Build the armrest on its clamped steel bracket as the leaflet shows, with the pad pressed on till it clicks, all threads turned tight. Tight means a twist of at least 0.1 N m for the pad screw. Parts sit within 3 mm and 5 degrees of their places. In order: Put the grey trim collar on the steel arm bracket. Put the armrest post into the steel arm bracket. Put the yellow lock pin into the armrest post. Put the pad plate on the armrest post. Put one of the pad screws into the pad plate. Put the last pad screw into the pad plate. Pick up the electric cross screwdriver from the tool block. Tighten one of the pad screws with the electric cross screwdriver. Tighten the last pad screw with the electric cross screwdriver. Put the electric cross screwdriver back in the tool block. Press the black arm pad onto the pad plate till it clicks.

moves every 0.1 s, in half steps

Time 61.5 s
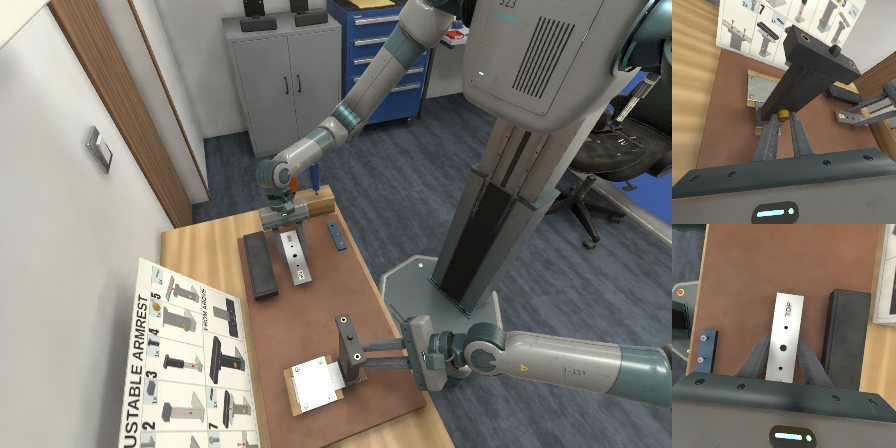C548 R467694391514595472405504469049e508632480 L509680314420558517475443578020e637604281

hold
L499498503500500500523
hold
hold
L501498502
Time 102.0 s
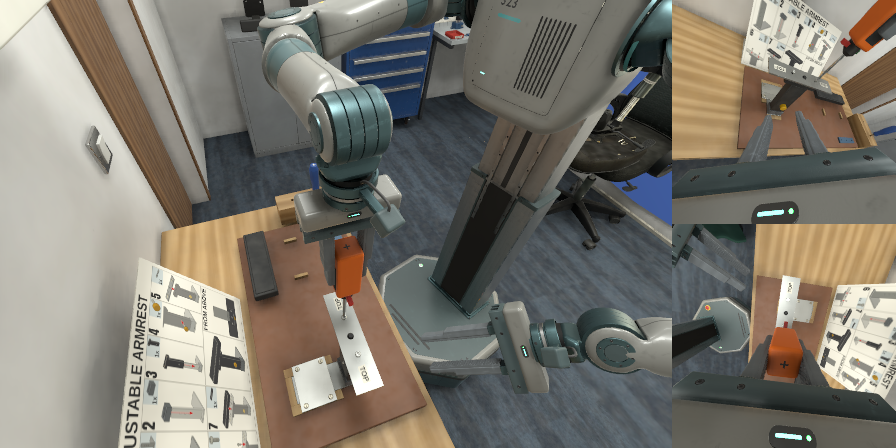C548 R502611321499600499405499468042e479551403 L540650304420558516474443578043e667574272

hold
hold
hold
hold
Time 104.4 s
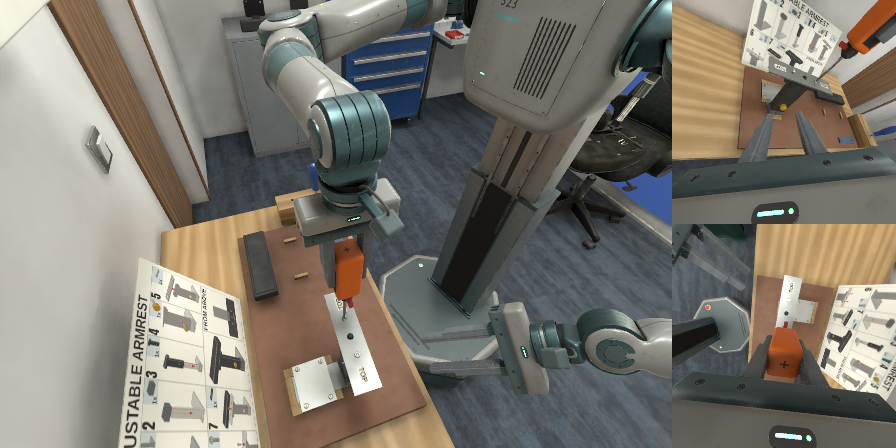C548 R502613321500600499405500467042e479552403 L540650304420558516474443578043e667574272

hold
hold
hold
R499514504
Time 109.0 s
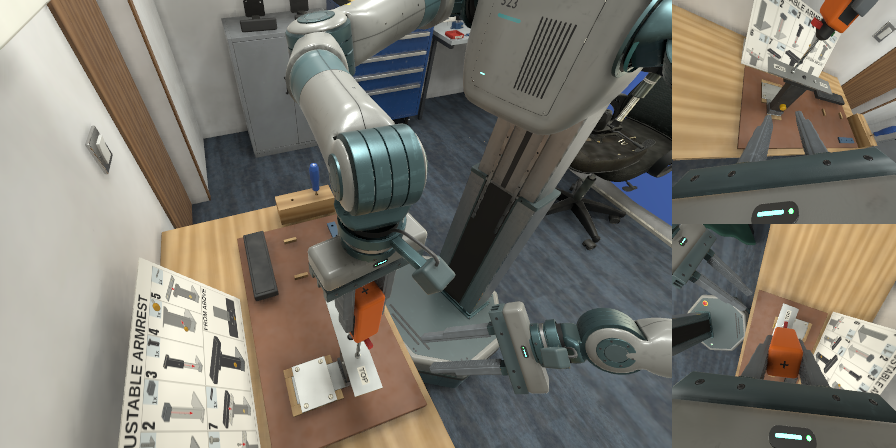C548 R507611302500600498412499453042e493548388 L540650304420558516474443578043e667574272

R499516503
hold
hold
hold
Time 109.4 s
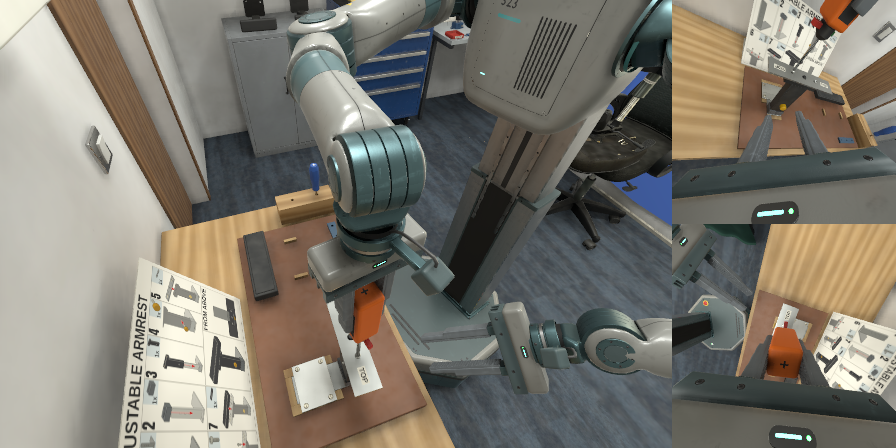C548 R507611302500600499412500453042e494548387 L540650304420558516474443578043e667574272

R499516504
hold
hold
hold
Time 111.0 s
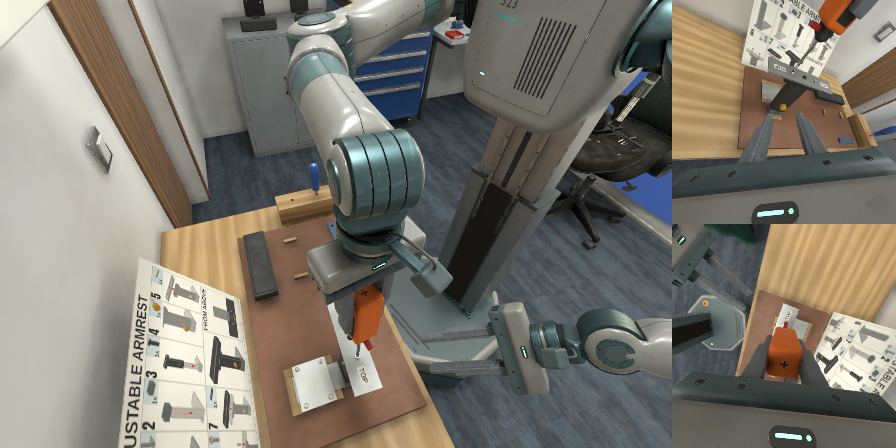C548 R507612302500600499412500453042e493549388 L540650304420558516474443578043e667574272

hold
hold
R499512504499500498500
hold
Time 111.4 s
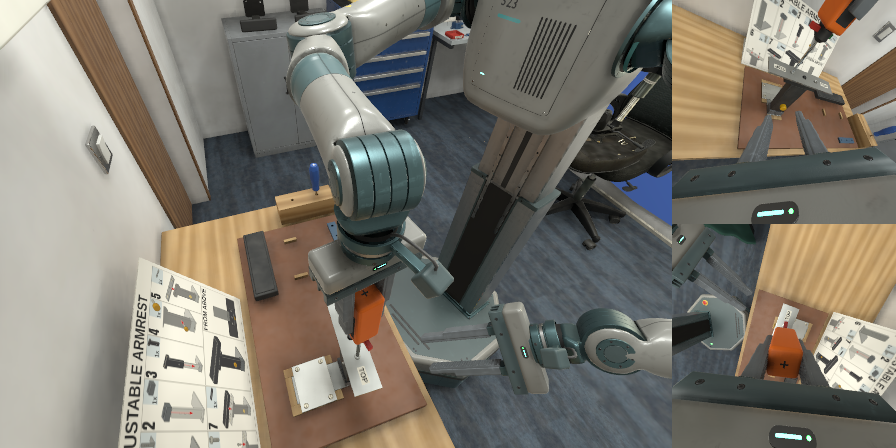C548 R507613302500600499412499452042e494549387 L540650304420558516474443578043e667574272

hold
hold
hold
hold
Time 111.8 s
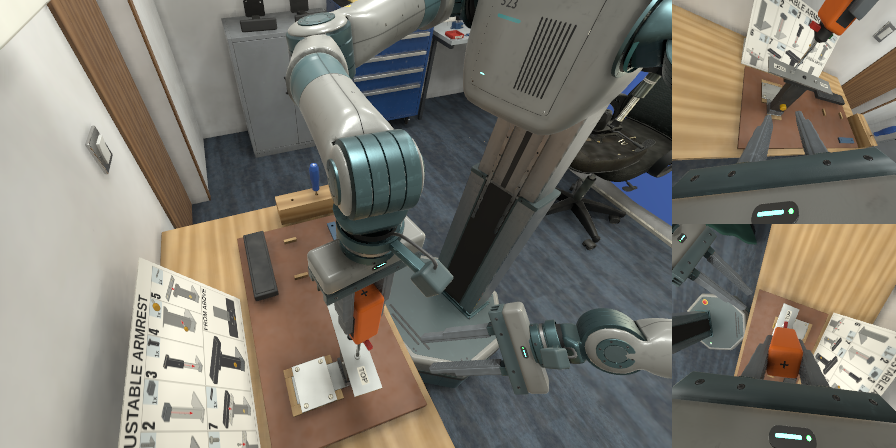C548 R507613302500600499413499451042e493549388 L540650304420558516474443578043e667574272

hold
hold
hold
hold
hold
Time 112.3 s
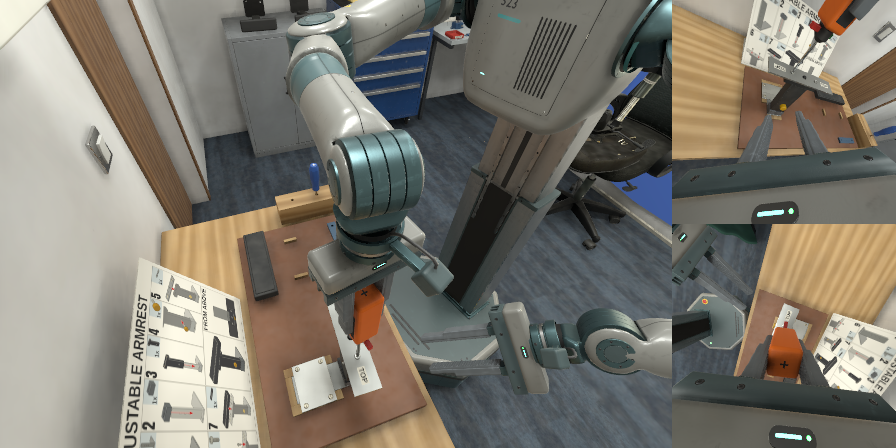C548 R507613302500600499413500451042e493549388 L540650304420558516474443578043e667574272

hold
R501514504
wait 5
R501504504500498500500
R501494504500492500500
R501492504500482500500
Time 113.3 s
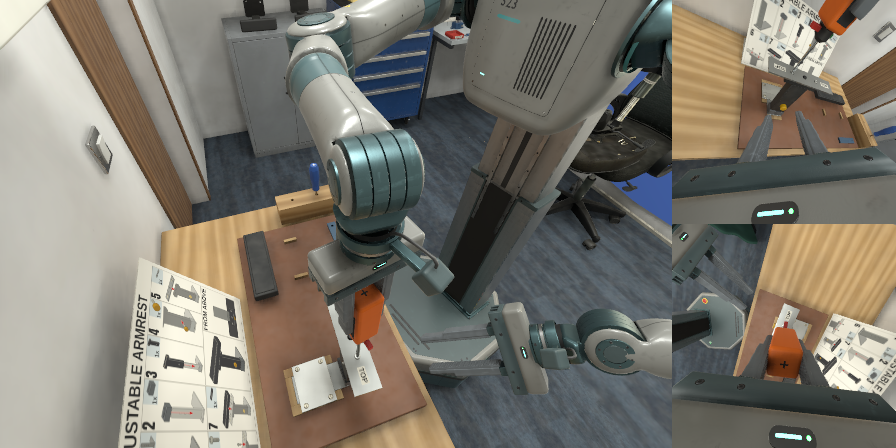C548 R507613302500600499414500449042e493549388 L539650304420558516474443578043e667574272

R501486504500476500500
R501466504500476500500
R500446506500482500500
R496446518
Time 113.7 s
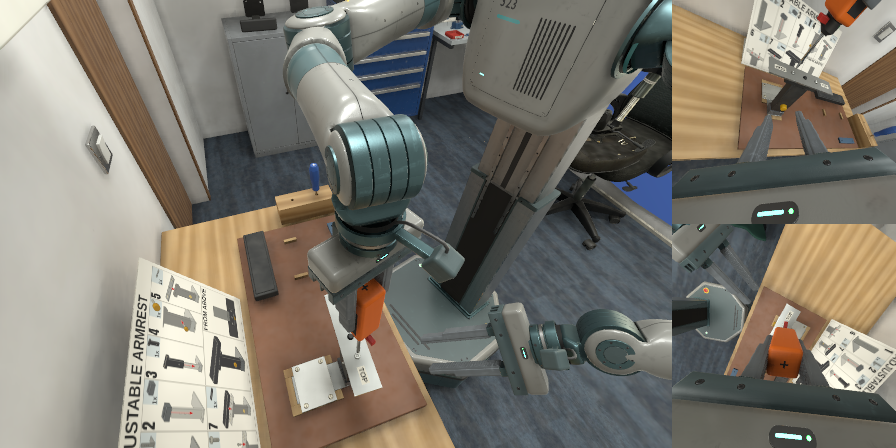C548 R507608302500600499421500439042e493546388 L539650304420558516474443578043e667574272

R492462535
R482476566499502498500
R471482596499506498500
R461486621499508498500
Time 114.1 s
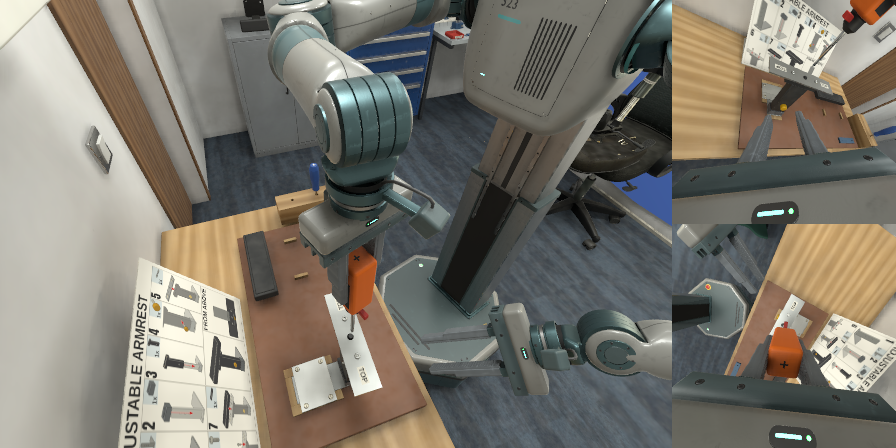C548 R504604313501600498420499440042e486544395 L539650304420558516474443577043e667574272

R460492634500510500500
R459498639502510499500e424522613
R459502639502510499500e431524615 Le501504502
R459506639502510499500e438524616
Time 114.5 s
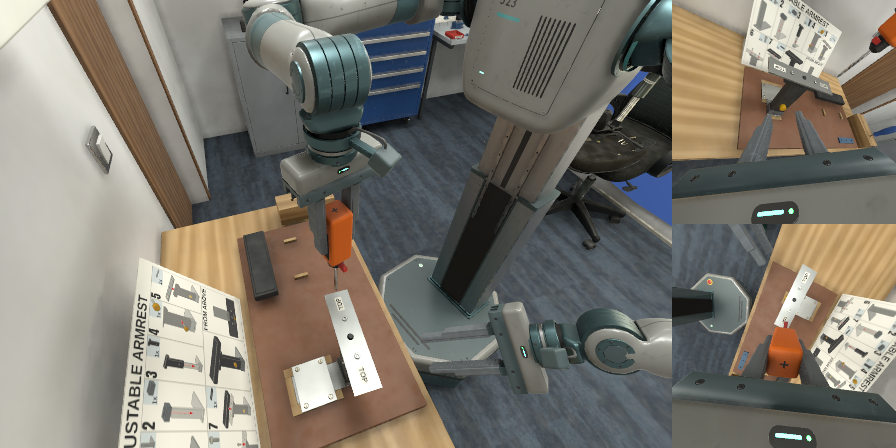C548 R497604334500600498417499444042e472547414 L539650304420558516474443578043e667574272

R458510641502510499500e443518623
R458510641502510499500
R456512642501510497500
R457514639501508497500
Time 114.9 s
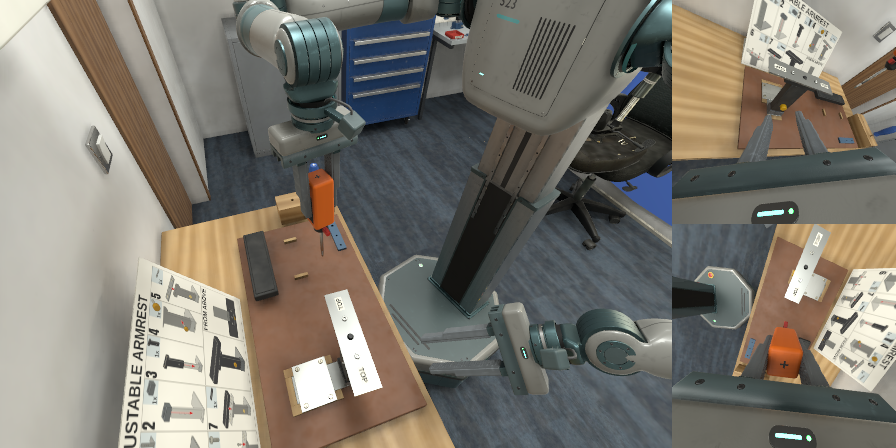C548 R489606357500600498414499449042e463550435 L539650304420558516474443578043e667574272

R457518639502508499500
R459520639502508499500
R459522639502508499500
R459524639502508499500
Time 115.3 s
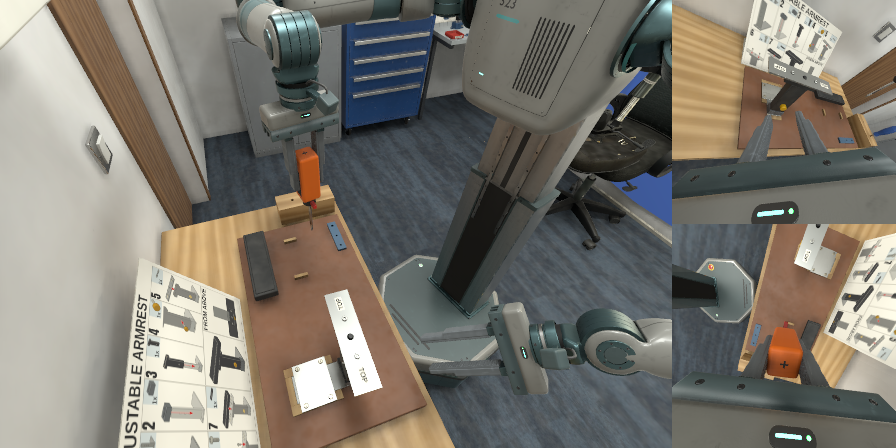C548 R482610379501600498412500452042e458552458 L539650304420558516474443578043e667574272

R458526637502508499500
R458528637500510500500
R458530637500510500500
R458532635500508500500
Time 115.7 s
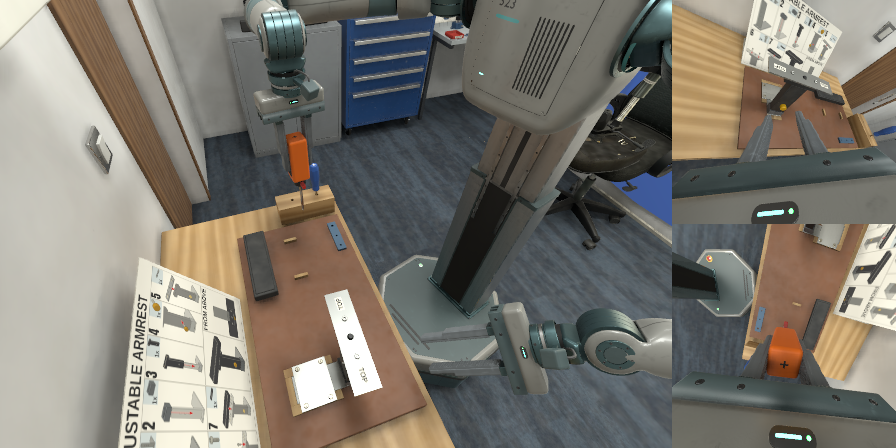C548 R476614398500600498410500456042e459555483 L539650304420558516474443578043e667574272

R460536634502508499500e533502641
R461542632502508499500e539502630
R462546629500510500500e547502628
R463554626501510502500e551502622
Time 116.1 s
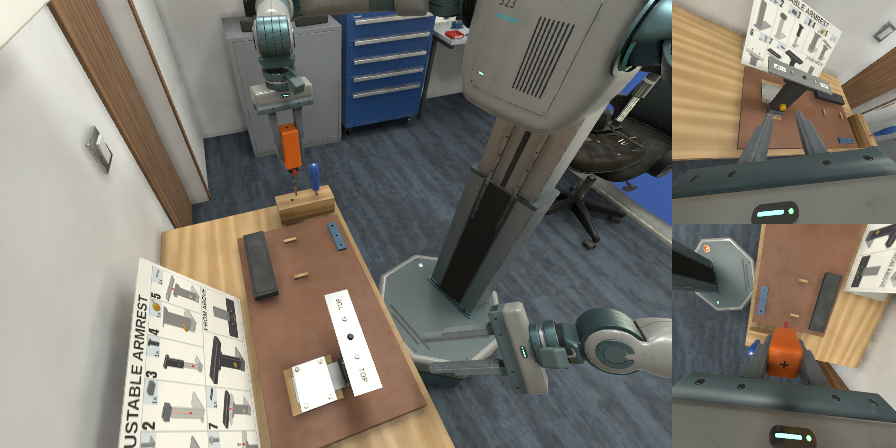C548 R468622422501600498408500461042e466556506 L539650304420558516474443578043e667574272

R464560622500510500500e554500612
R467572612500510500500
R469580601500510500500
R478584578
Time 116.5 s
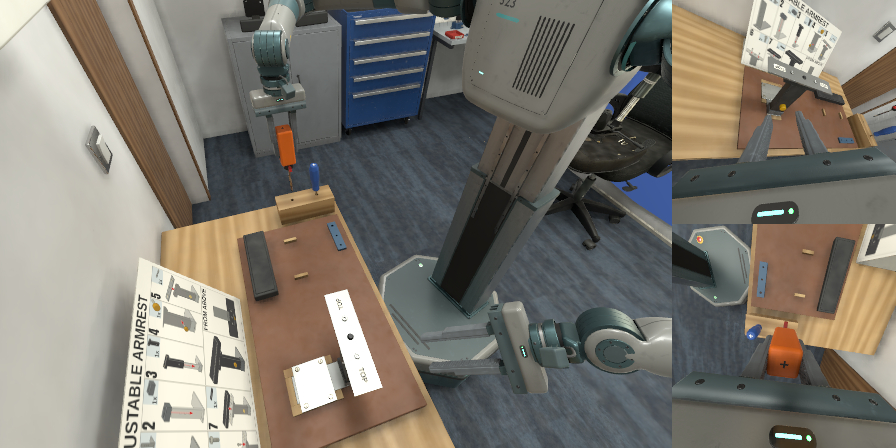C548 R462635440501600498406500467042e474556523 L539650304420558516474443578043e667574272

R484578555
R492560531
R497538516
hold
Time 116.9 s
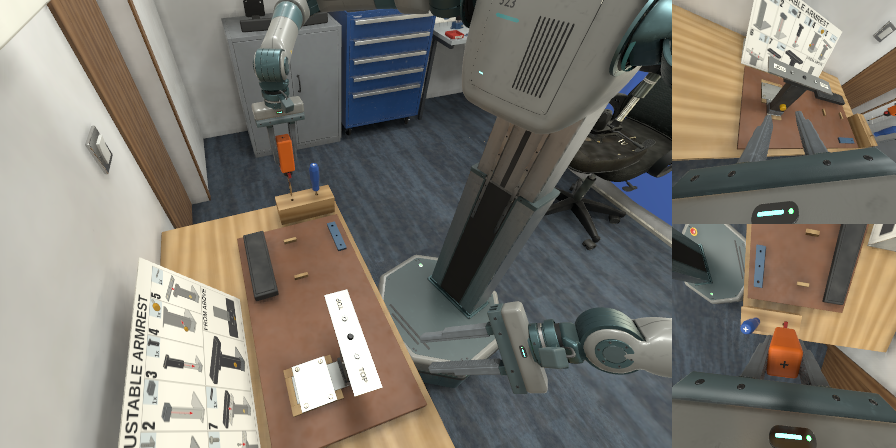C548 R461645446501600498405500468042e478558528 L539650304420558516474443578043e667574272

R503504501
hold
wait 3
R502496499
R503496497
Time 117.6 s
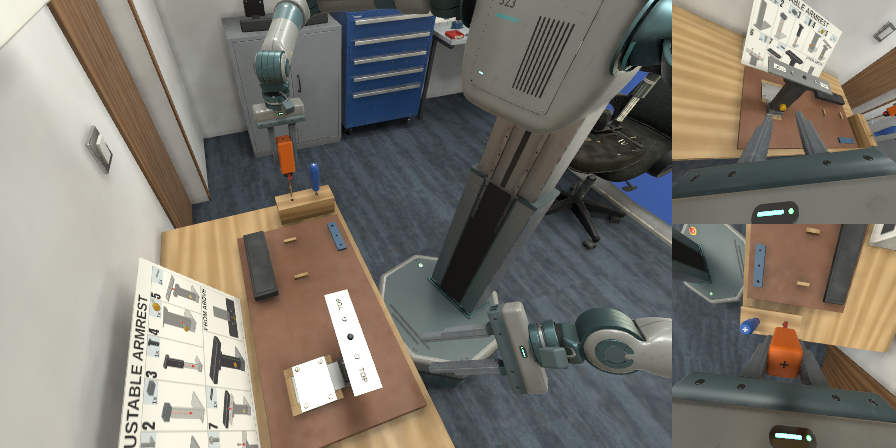C548 R461645445500600498405500468042e478559528 L539650304420558516474443578043e667574272

hold
hold
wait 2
R503500501500502500500
R503502501
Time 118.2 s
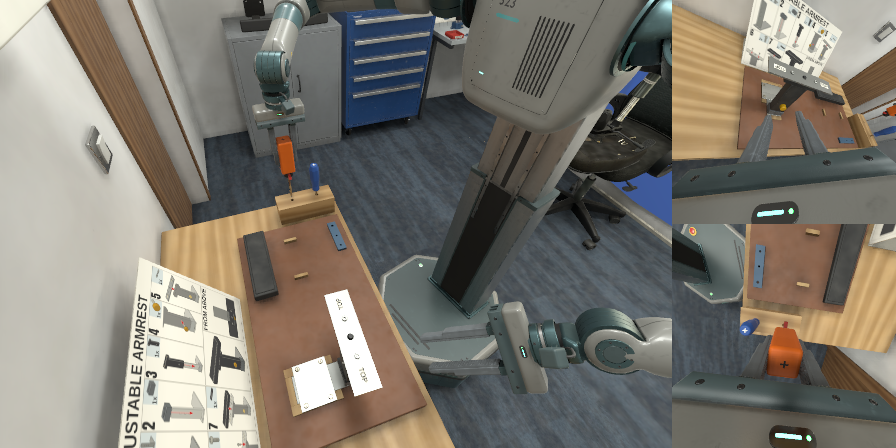C548 R461646445500600498405500468042e478559527 L539650304420558516474443578043e667574272

R503508501
R503514501
R503526501502502499500
R503538501
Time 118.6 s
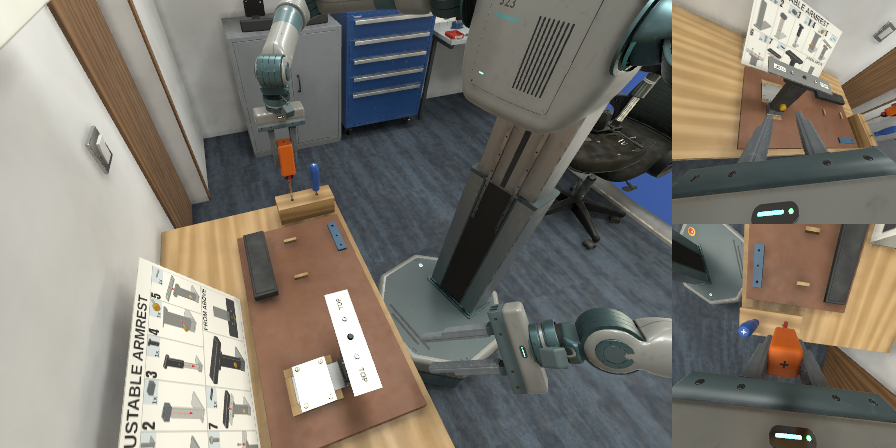C548 R461648445501600499405500469042e477560527 L539650304420558516474443578043e667574272

R503556501
R503568501
R503570501
R503562501e494520485
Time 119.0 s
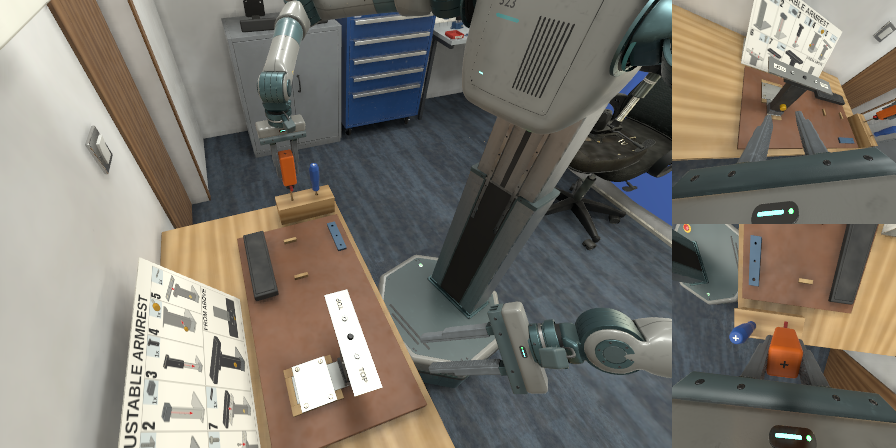C548 R461659445501600499405501469042e477565525 L539650304420558516474443578043e667574272

R503542501
R503522501
hold
R503500501
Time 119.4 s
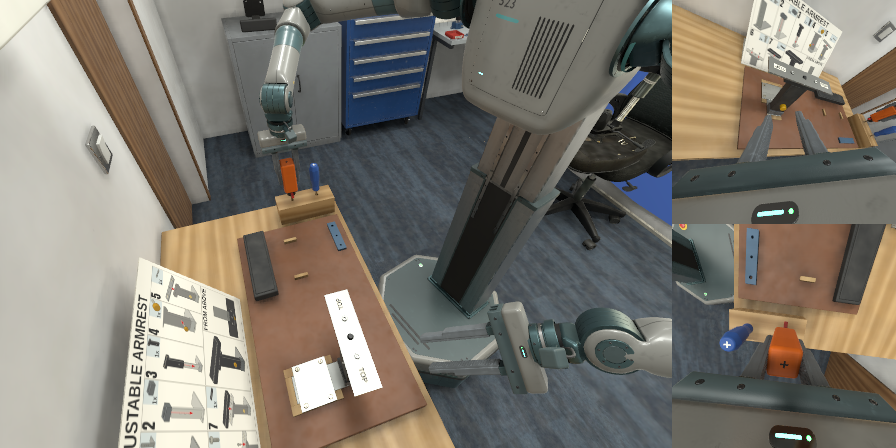C548 R461665445501600499405501469042e477566523 L539650304420558516474443578043e667574272

hold
hold
R503500501500500500526
hold
hold
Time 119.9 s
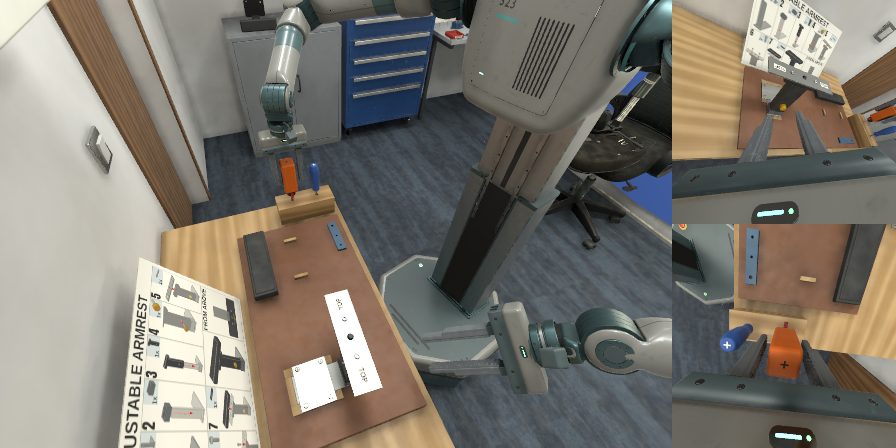C548 R461665445501600499405500469062e477566523 L539650304420558516474443578043e667574272

hold
R501490502
R501476502
R500446500
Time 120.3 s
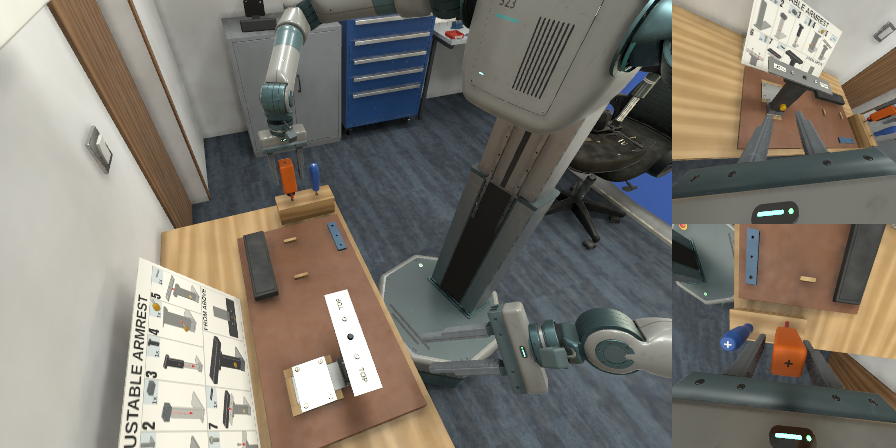C548 R461664445501600499405500469068e477566524 L539650304420558516474443578043e667574272

R502414499
R501388497
R499376492
R493388475496500499500
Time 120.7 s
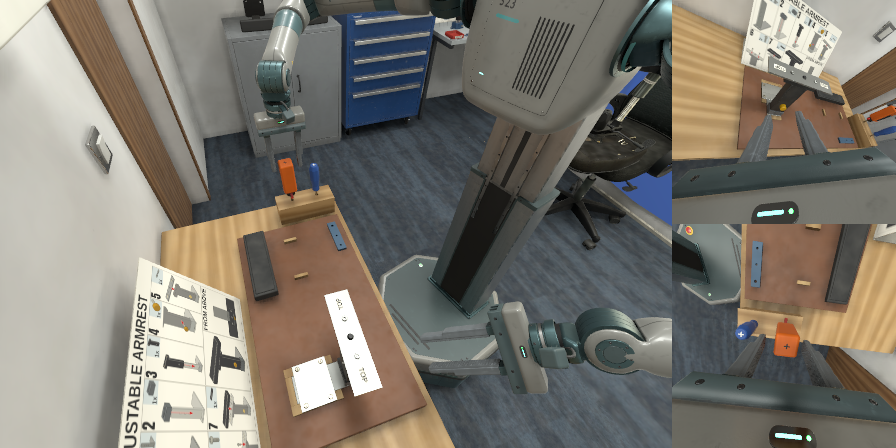C548 R461648445500600499405500469068e477560526 L539650304420558516474443578043e667574272

R484414446488500496500
R473456416480500492500
R464496390473498491500
R460532378469498490522
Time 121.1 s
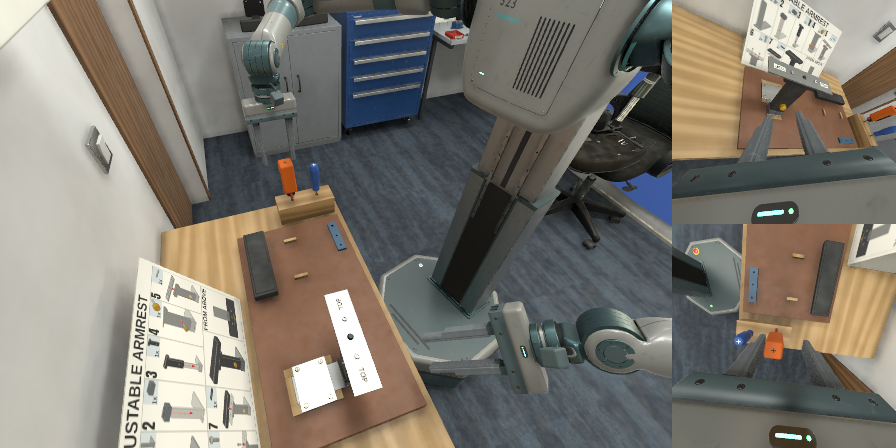C548 R457638433504599490405500469068e474559522 L539650304420558516474443578043e667574272

R456556375466500489500e474544435
R459572381464500490500
R459584389465500492500
R462594397467500491500
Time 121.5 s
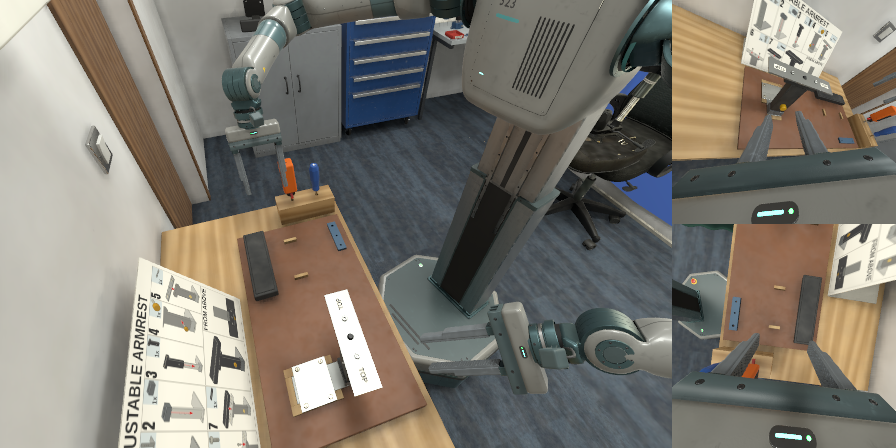C548 R450649413511595472405501468090e470567511 L539650304420558516474443578043e667574272

R465600404468500493500
R467606410468502493500
R468612418468502493500
R472608429469502492500
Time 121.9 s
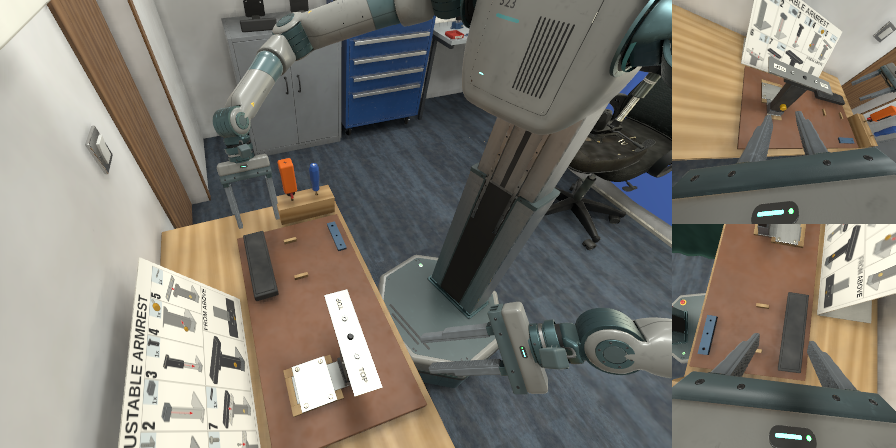C548 R444666397516588456405501468090e470580500 L539650304420558516474443578043e667574272

R477598442473500495500
R483576459480502497500
R492550477
R497526491
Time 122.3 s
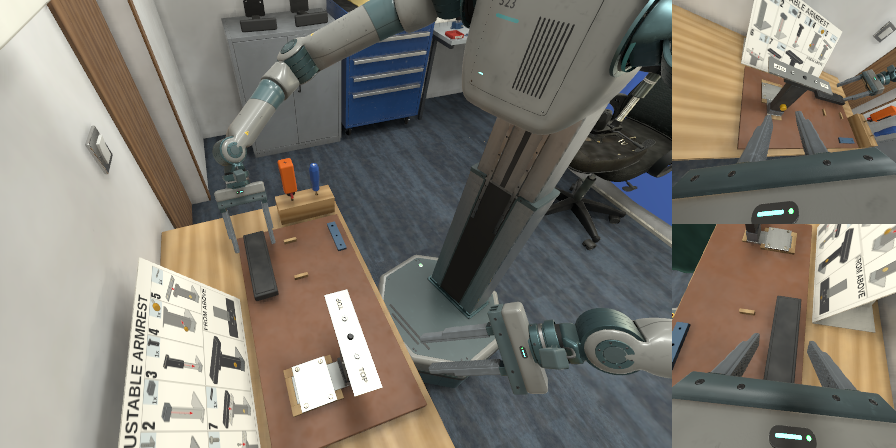C548 R441680389519581445405501468090e473592491 L539650304420558516474443578043e667574272

hold
hold
hold
hold
hold
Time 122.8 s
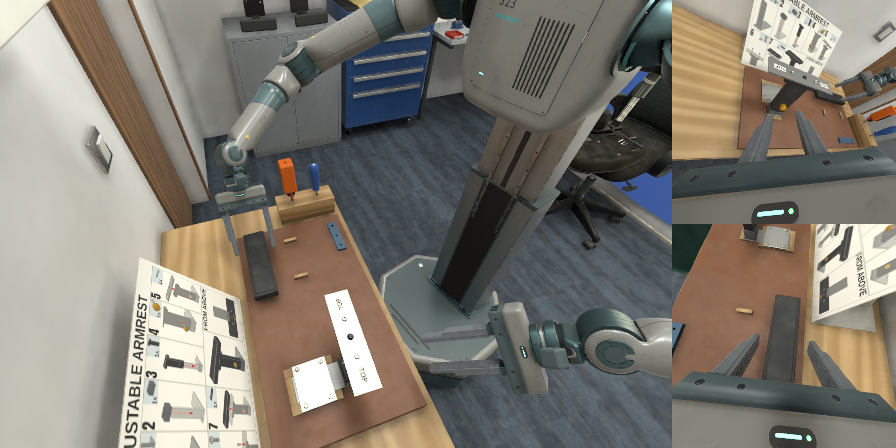C548 R440681388518581444405500469090e473593490 L539650304420558516474443578043e667574272

R501500504
hold
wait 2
R503506497
R504516492
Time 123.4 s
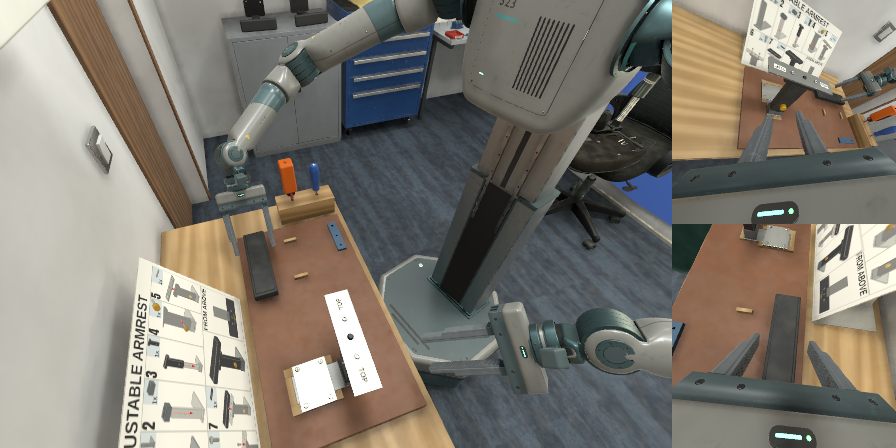C548 R440681389518581444405500469090e473593490 L539650304420558516474443578043e667574272

R508532482
R510544475
R511550472
R510546475
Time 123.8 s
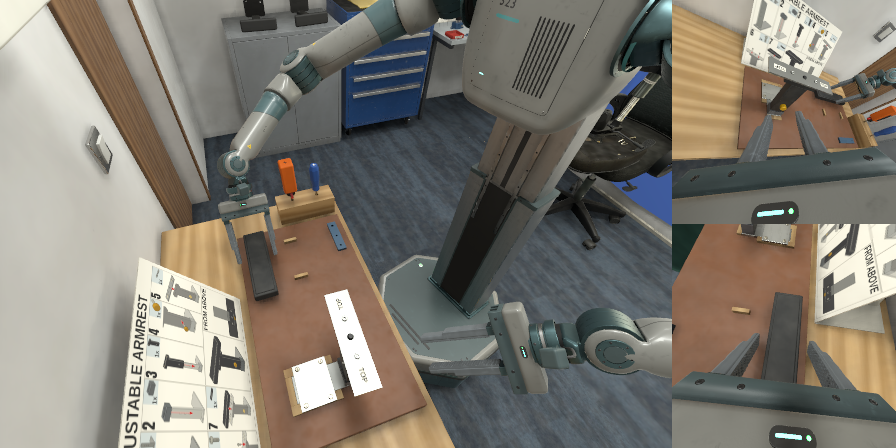C548 R441687386519581444405500469090e475597485 L539650304420558516474443578043e667574272

R506534483
R505522490
R503512497
hold
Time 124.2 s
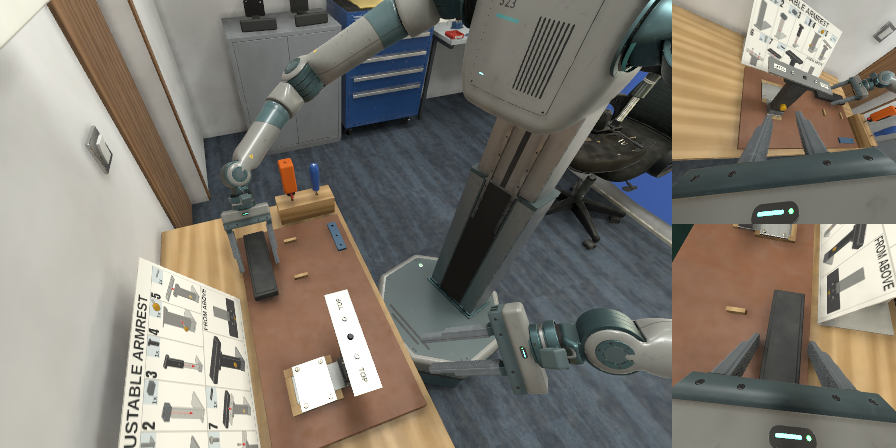C548 R442693382519581444405500469090e476600481 L539650304420558516474443578043e667574272

hold
hold
R501498502500500500460
R501498502500498500460
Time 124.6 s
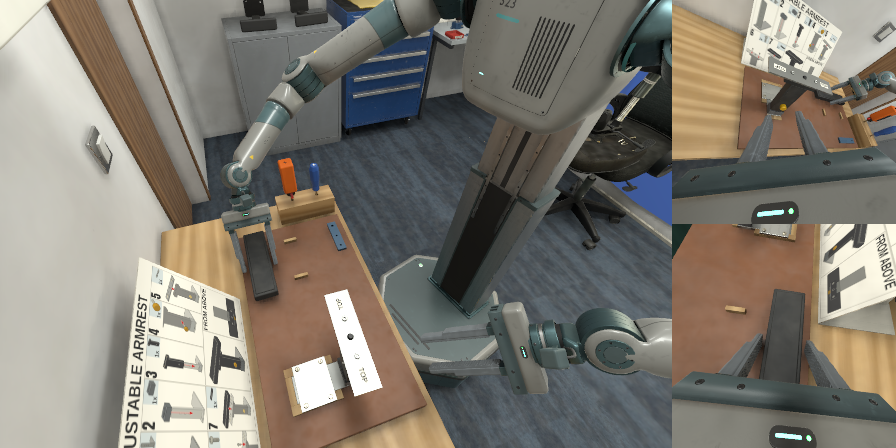C548 R442693382518581444405500469078e476600481 L539650304420558516474443578043e667574272

R501498502500498500460
R503498501500500500490
R503498501500500500490
R503498501500500500490
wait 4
R501488502
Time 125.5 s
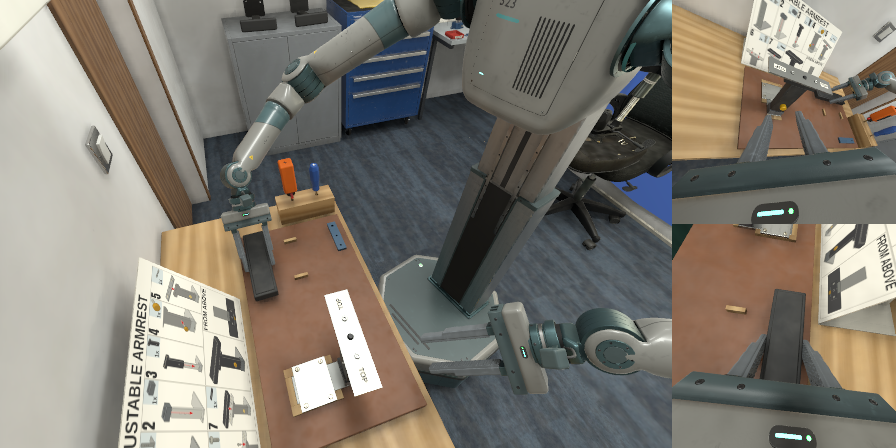C548 R443693382519581444405500468064e476600481 L539650304420558516474443578043e667574272

R503474501
R505442496
R511414490
R521386477
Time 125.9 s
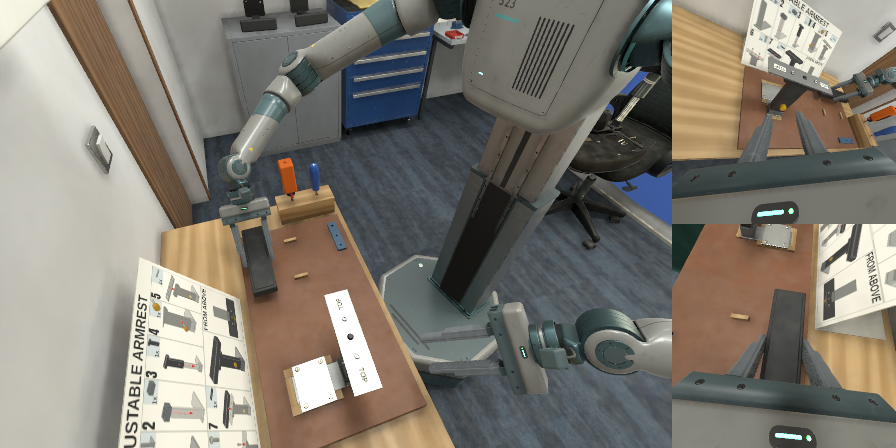C548 R443686382519581445405500468064e474597484 L539650304420558516474443578043e667574272

R532374465e470436522
R546374451
R556380439499500498500
R565392427499502498500
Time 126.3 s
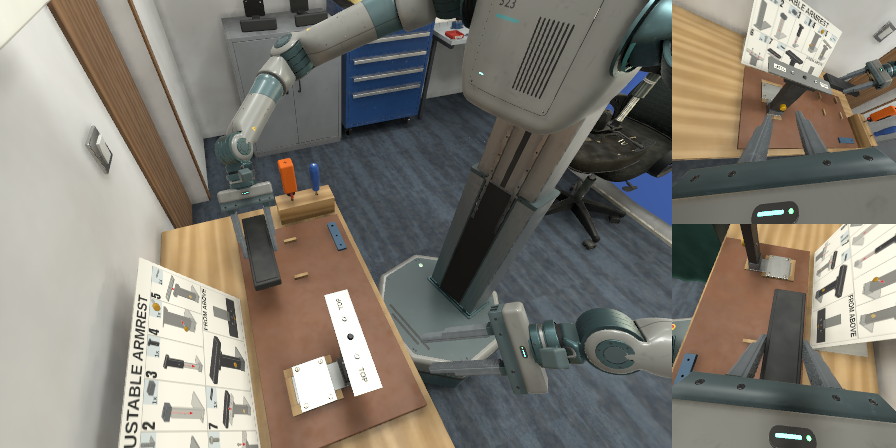C548 R450664373518581445405500469064e469586487 L539650304420558516474443578043e667574272

R570400419
R578412412
R581420408
R586430403498500501500
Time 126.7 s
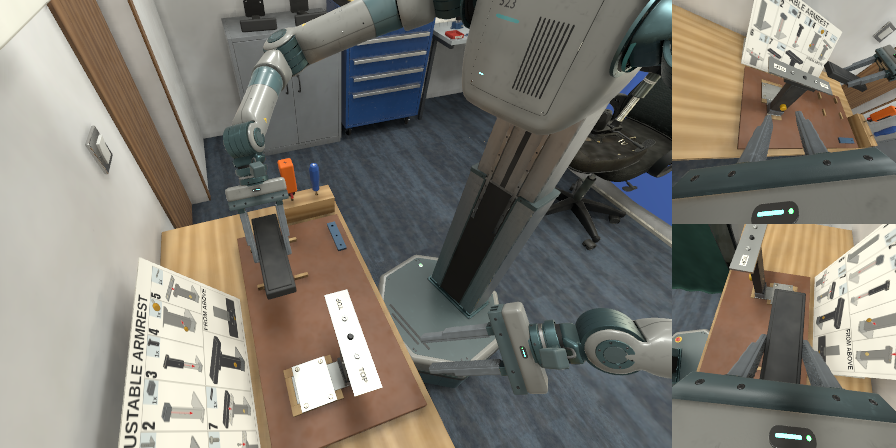C548 R463650358518581444405500470064e466582480 L539650304420558516474443578043e667574272

R587438400
R591446399
R592450396
R594458395500502500500e503496392
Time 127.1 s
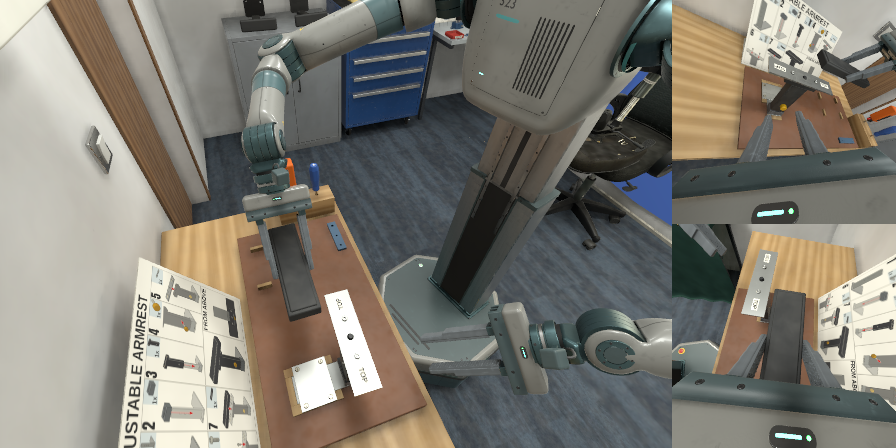C548 R477642341518581444405500470064e465581466 L539650304420558516474443578043e667574272

R593464393e507496387
R593474393e515500384
R593484393498502501500e524508380
R592496396e532514384
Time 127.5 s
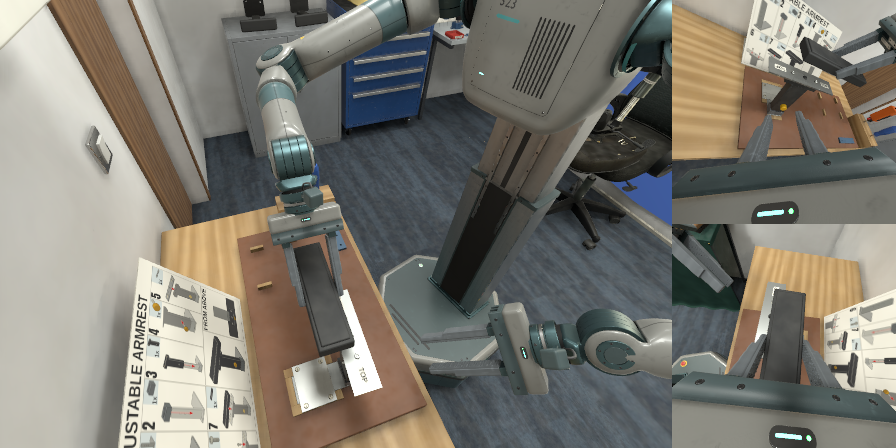C548 R493638323517581444404500471064e467581447 L539650304420558516474443578043e667574272

R588508402
R571522421498502501500
R553530442
R531526467
